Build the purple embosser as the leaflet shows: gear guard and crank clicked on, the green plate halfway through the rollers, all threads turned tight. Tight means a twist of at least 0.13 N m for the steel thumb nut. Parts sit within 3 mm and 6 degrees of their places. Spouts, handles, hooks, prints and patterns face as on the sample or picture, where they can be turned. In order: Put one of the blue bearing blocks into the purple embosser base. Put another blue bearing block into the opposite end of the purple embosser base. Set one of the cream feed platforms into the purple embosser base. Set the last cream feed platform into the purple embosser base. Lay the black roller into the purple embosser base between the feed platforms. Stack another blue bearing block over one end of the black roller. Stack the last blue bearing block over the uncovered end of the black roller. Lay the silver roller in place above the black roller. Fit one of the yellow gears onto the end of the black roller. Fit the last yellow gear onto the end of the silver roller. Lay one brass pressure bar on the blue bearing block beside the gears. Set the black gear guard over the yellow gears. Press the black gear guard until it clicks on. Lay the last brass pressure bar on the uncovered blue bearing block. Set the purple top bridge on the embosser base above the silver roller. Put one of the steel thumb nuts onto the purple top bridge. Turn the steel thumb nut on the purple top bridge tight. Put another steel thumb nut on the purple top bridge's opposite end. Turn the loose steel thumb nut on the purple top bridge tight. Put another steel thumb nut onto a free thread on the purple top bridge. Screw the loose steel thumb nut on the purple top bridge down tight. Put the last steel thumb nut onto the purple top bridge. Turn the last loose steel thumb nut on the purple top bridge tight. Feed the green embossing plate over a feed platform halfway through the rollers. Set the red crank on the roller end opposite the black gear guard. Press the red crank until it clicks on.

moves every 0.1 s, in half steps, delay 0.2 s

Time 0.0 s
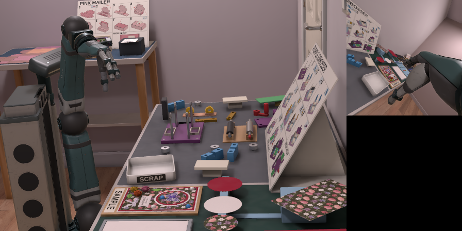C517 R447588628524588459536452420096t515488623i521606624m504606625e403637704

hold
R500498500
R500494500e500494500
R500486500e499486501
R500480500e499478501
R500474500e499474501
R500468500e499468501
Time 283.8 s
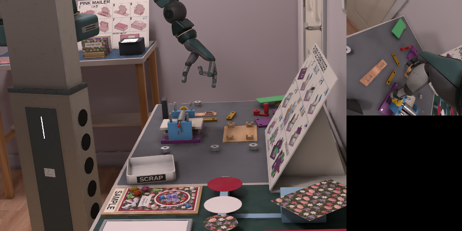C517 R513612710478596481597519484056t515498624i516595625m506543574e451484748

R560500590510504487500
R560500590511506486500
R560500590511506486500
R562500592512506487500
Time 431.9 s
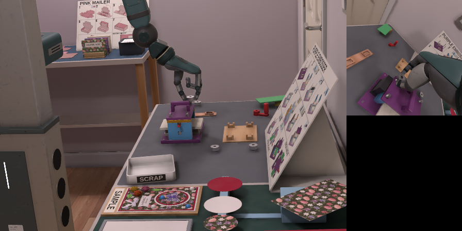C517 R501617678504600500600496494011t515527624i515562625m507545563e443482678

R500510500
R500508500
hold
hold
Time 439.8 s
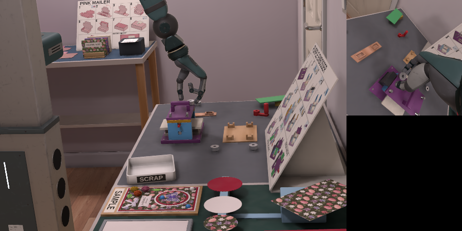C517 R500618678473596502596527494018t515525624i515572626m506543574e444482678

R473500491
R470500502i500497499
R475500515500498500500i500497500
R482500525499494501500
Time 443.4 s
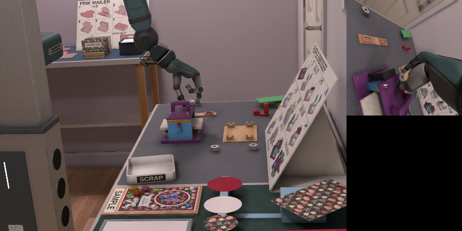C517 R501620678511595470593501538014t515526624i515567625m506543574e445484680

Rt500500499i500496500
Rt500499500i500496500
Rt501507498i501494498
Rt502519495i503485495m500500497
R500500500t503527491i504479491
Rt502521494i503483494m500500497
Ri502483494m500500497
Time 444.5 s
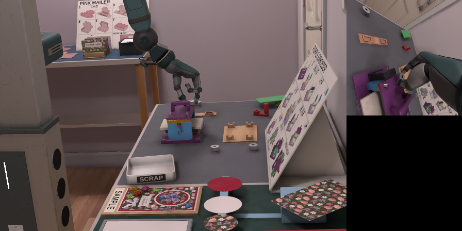C517 R501620678510595472594501535008t515529624i516562625m506544569e445484680

R504500493528540505500t504525490i503478491m500500497
R503500494533546503500t505528489i504476490m500500497
R501500493534550502500
R500500492534550499500m500501498
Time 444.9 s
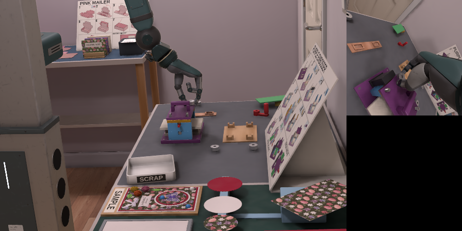C517 R501620678501599486599500513008t514530624i516562625m506544566e445483679

R500502494532548495500
R498500496529542492500t509527490i497476489
R498500496525536491500
R498502496520528491500t513526490i497476489
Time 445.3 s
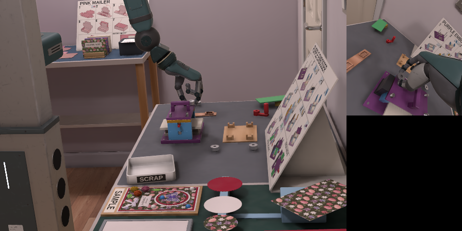C517 R501620677502599511597501477006t510531623i523561625m506544563e445484676

R500502497513518495500
R501502499506508497500t515527490
Rt509528489i505477490
hold
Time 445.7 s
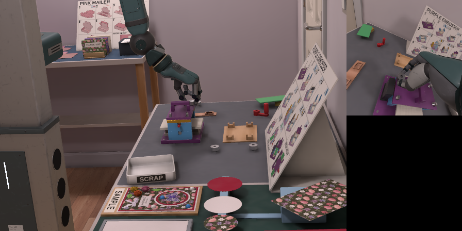C517 R501620677510596525591501458008t515530624i515562625m506545563e445485675

R501500501
Rt504528489i497475488
R503500503i494474487
Rt508528489i495475488
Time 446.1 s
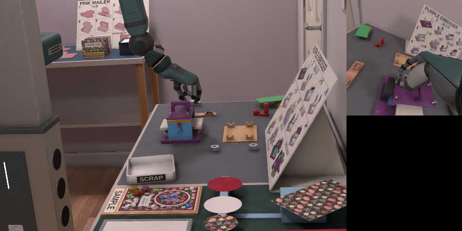C517 R500620677511596525590501456008t518530624i527561625m506545563e446485675

Ri501477490
Ri503479491
Rt501529489
hold
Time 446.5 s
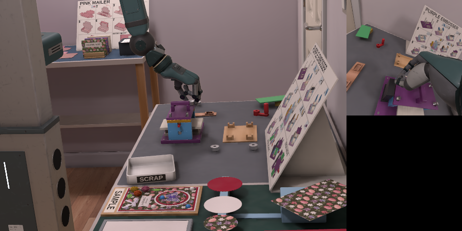C517 R501620677512596525590500457008t522530624i516561624m506544563e446485675

R500500500
Rt499527489i502477490
hold
hold
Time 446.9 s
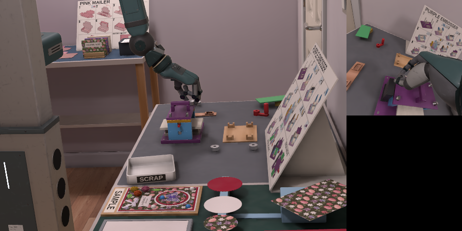C517 R501620677512596525590500457007t523530624i518561625m506545563e446485675

Rt498527489i497476489
hold
hold
Rt501525490
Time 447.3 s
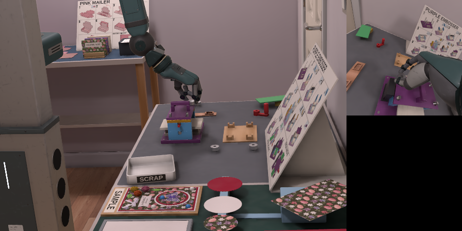C517 R501620678511596525590501457005t522531624i524559624m506545563e446485675

Rt500513496i498488495
Rt500499500i501500500
Rt500498500i501502500
Rt500497500i501504501
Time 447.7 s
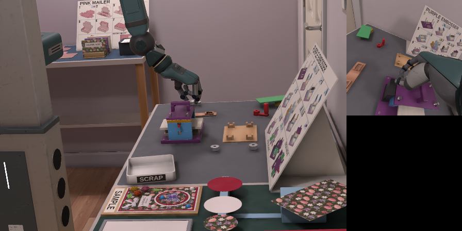C517 R501620678511596525590500457006t521531624i521560625m506545563e446485676

Ri501503500
Rt499498500m500500501
Ri500499500
Rt499498500
R501500501494492503500t499499500
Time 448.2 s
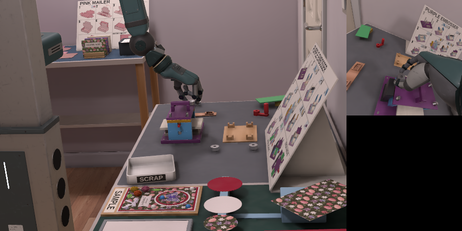C517 R501620677511596525590501457013t521526624i523564625m506545564e446485675

R502500504485478507500t499499500i499500500m500500501
R502498507472462509500t499499500i499501500m500499502
R502498507461444510500i499501500
R502500507453434505500t499499500i499501500
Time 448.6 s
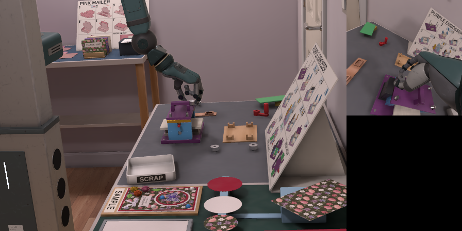C517 R501620677504599515596500471014t520525624i522564625m506544565e445484676

R499500510450430500500
R499500510455436496500
R497502509462448494500t496500500i499500500m500500503
R497504506474466495500t495504500i494499500m500500508
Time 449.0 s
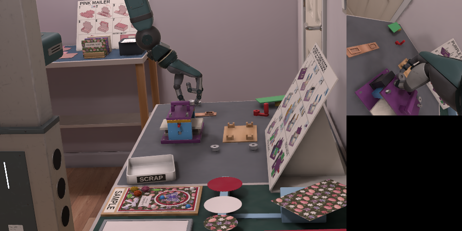C517 R501620678504598481598500521014t520525624i521565625m506544566e445483679

R497504503486480495500m500500508
Rt498504500i496498500
R499502501499498499500t499499500i499500500
R501502501504506501500t500510498i501489497m500500499
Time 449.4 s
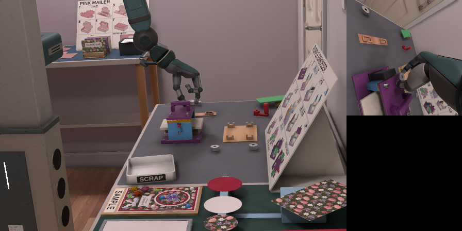C517 R501620678511595470593501537011t516527624i516565626m506543573e445484680

R501500499511514505500t501520494i503479492m500500497
R503500497519524507500t504528490i505473488
R503500494526534505500t503522492i504478491m500500497
R503500494530542503500t503516495i503485495m500500497
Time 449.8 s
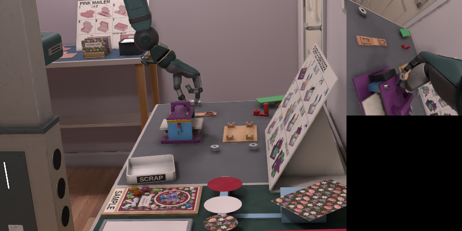C517 R501620678507596474595501531008t515529624i515563625m507543572e445484680

R501500493533546503500t503512497i502489497m500500497
R500500492534548502500t505515496i502486496m500500497
R498500490534550499500t506518495i502483494m500500497
R497500492532548495500t507521494i503480493m500500497
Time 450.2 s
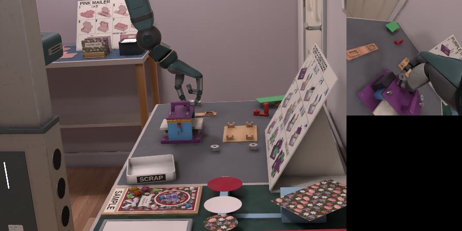C517 R501620678499600496600501500008t512529624i516562625m507544569e445483678

R496502493529542492500t507524492i503478491m500500497
R496502493524536492500t509526491i503475490m500500497
R497502494520528494500t510527490i503474489
R497502494513518495500m500501498
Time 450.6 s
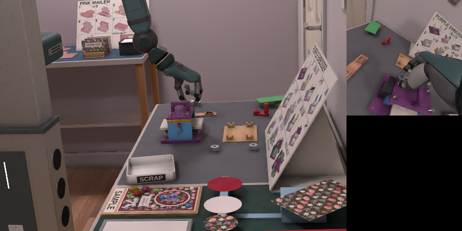C517 R501620678506598518594501467007t510530623i517562625m507544565e445484676

R497502494506508497500t512527490
hold
hold
R500500500500500500500
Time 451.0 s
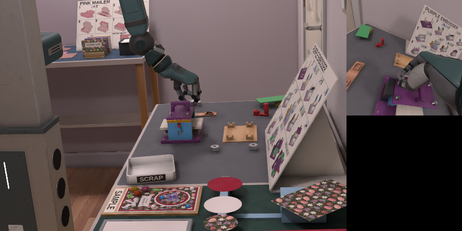C517 R501620677511596525590501457007t511531623i515562625m507545563e445485675

hold
Rt511526490
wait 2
Rt506515496i502485495
Rt500501500i500499500
Rt500498500i500502500
Rt500496500i500504500
Rt502494500i500505500m500500502
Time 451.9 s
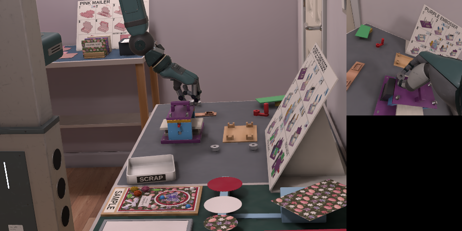C517 R501620677511596525590501456009t511530624i515563626m507545563e445485675

Rt504494501i500505500m500500504
Rt505495501i500503500m500500506
Rm500500506
R501500501496494502500t503498501m499500506
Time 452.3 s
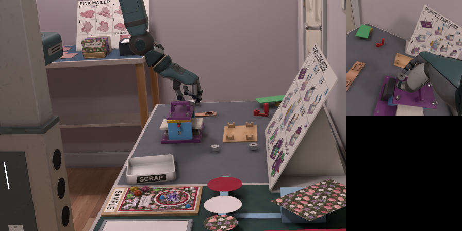C517 R501620677511596525590501457017t513525624i515569625m507544565e445485675

R504500504487482505500t501500500m500500502
R504500507478468506500m500500502
R504500507466454509500m500500502
R503500508459442508500t499501500
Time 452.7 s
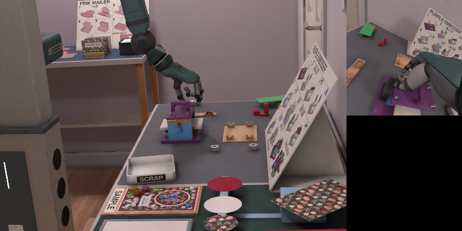C517 R501620677507598520594500465019t516523625i515569625m506544571e445484676

R502500510456436503500
R499500510459440500500m500500501
R499502507467452497500t498500500
R500502506477466495500t499505500i500495500m500500501
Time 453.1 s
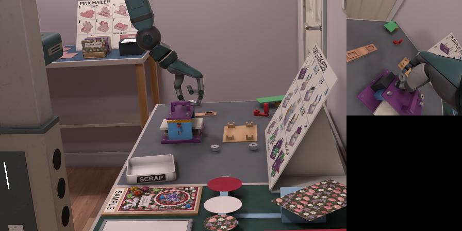C517 R501620678500600490600500508017t517524624i515569625m506544573e445483678

R499502504486480498500
R499502501493490499500i500495500
Rt500499500i500494500
R501500501503504500500
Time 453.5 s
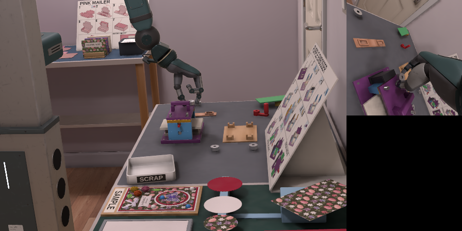C517 R501620678506597476596501529013t515527625i515566626m506544574e445484680

R503500500510512501500t500505499i501496499
R500500497514520502500t501517495i502487495m500500498
R501500496518526504500t502524493i503482493m500500497
R501500496521530504500t502515496i502488496
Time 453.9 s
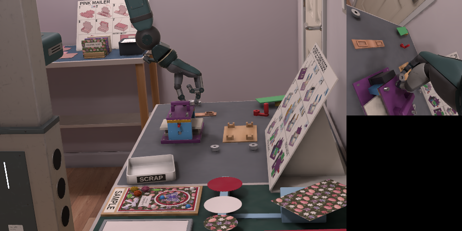C517 R501620678504598480597501522011t515527624i516563625m506544574e445483679

R501500496524536501500t503515496i502488496m500500497
R500500494527538501500t504516496i502486496m500500497
R500500494527540498500t504515496i501488496m500500497
R500500494525538496500m500500497
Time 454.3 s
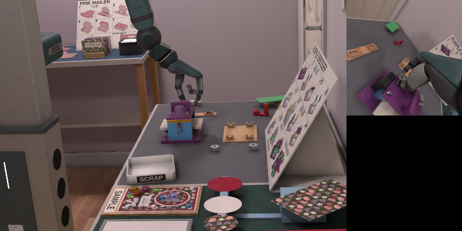C517 R501620678499600498600501497009t513529624i516562625m506544570e445483678

R498500493523534497500t506517495i502486495m500500497
R498502493520530497500t508520494i503483494m500500497
R497502494515524495500t508523492i503480492m500500497
R498500496511516497500t509526491i503478491m500500497
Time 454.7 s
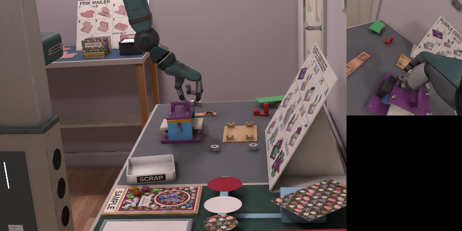C517 R501620678503599514597501474009t511529624i516562625m507544567e445484677

Rt510528489i504475489
Rm500501498
hold
Rt511527490
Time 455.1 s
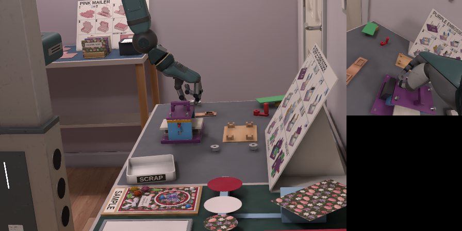C517 R501620678506598520594501465008t511530623i517562625m507545563e445484676

hold
Rt509522493i502480492
Rt503509498i500492498
Rt500499500i500501500
Rt500497500i500503500
R499502499t501496500i501505500
Rt503493500i500508500m500499505
Rt504493500i498507500m500499506
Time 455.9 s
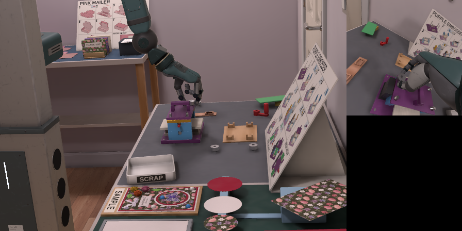C517 R501620678506598520594501465012t510527624i517564625m507545563e445484676

Rt505494501i498504500m500500506
Rt504496501m500500506
Rt503497501m500499505
Rt502499500m500499505
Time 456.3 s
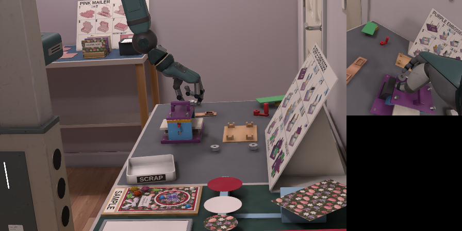C517 R501620678506598520594501465022t515521624i516571625m507545569e445484676

hold
hold
Rt500503500i500498500
Rt499506499i500494499m500500499
Rt500516497i502485496m500500497
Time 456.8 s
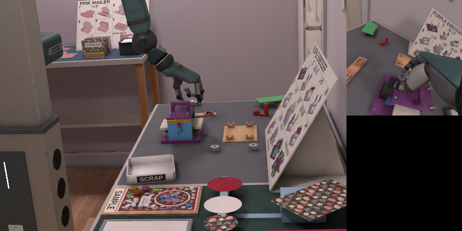C517 R501620678506598520594501465022t517520624i516571625m507544574e445484676

Rt501525493i503477492
Ri503481494m500500497
R500498500493490502500t498495502i498507502m499500502
R500498500483478503500t498494502i498509502
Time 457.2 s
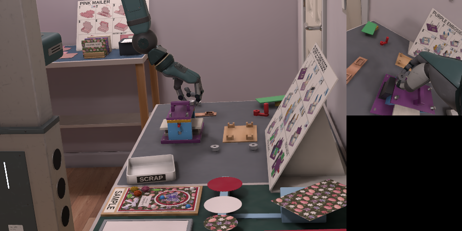C517 R501620678506598520594501465009t517529623i516563623m507544572e445484676

R503498503472460506500t498493502i498510502
R502500507462446505500t498495501i499504501
R500500508458438501500t499498500i500499500m500500501
R499500510456438497500
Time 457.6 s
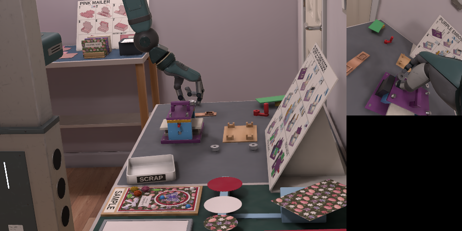C517 R501620677500600505599501487019t515524625i515572626m506544574e445483677

R497502509462446494500
R496502507470458494500t500506500i500494500
R499502504480474495500
R500502503490486496500t500506500i500494500
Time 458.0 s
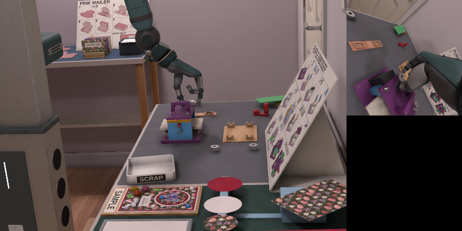C517 R501620678505598478597500525019t515523625i515570626m506543574e445483679

R499502501496494499500t500506500i500493500
R500500500500500500500t500506500i500493500
R501500499507508501500t501505498i501494498
R501500499513518504500t502515495i503484494m500500497
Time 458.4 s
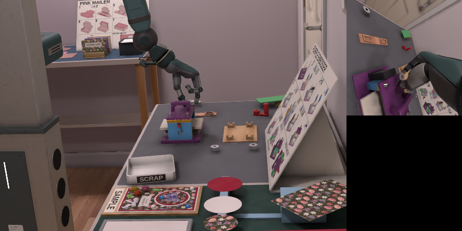C517 R501620678511595470593501538010t514528625i515564626m506543574e445484680

R503500497521528506500t503521492i504479491
R503500494527536506500t502514496i502486495
R500500494531542505500t504516495i502485495m500500497
R500500494533548503500t505519494i502483494m500500497
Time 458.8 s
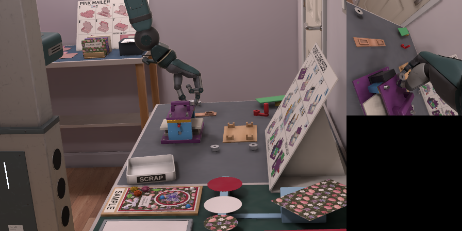C517 R501620678505597478596501526009t513529624i516562625m506544572e445484680

R498500493535550500500t506522493i503480492m500500497
R498500493534550496500t508524492i504477491m500500497
R496500493531546494500t510526490i505475489m500500497
R494500494528542494500t512528490i504474489m500500497
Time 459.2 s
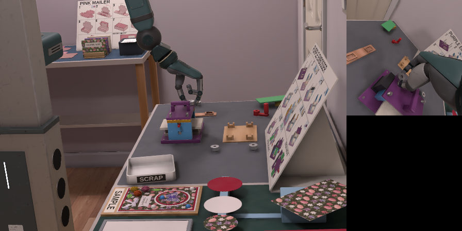C517 R501620678500600504599501488007t509530624i515562625m506544569e445484677

R496502496524534492500t513527490m500500497
R496502496518526492500t515527490m500500497
R497502497510516495500
R499502499504506498500
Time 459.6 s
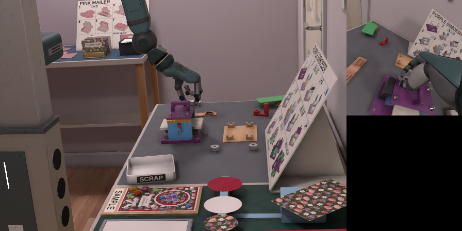C517 R501620677509597522592501461005t506532623i517561625m506544565e445485676

Rt517525491m500501499
Rt518525490
R500500500
Rt519525490i503473488
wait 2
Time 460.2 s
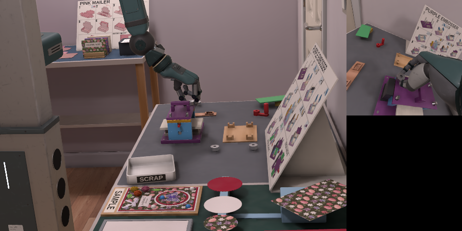C517 R501620677511596525590501457005t507533623i517562626m506545563e445485675

Rt519525490
hold
hold
Rt511515495i501484494
Rt502503499i500497499
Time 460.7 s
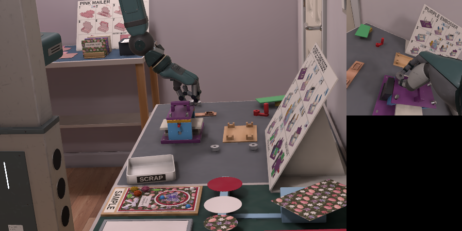C517 R500620676511596525590501457005t510533623i517562625m506545563e445485675

Rt500498500i501502500
Rt501496500i501504500
Rt503492501i501507500m500500502
Rt506491501i499508499m500499505
Rt507491501i499506500m500500506
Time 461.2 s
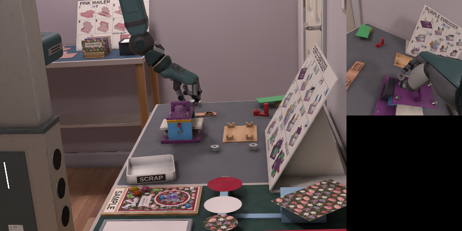C517 R501620677511596525590501457009t508530623i517565626m506545563e445485675

Rt507493501i499502500m500500506
Rt503498501m500500506
Rt500502500m500499505
Rm500500502
